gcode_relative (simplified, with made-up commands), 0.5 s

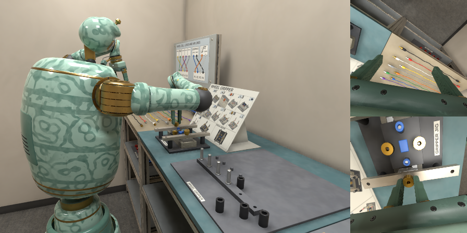R 506 -32 92, 0 0 -100, -96 29 0, 22. L 379 299 273, 21 0 -98, -1 100 0, 110. Base. Camera -214 -864 388, 63 74 -24, 76 -65 0

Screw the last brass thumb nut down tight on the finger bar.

T1 G91 G1 X0.3 Y0.0 Z-0.1 A-0.3 B-0.3 C-6.2 S32.3
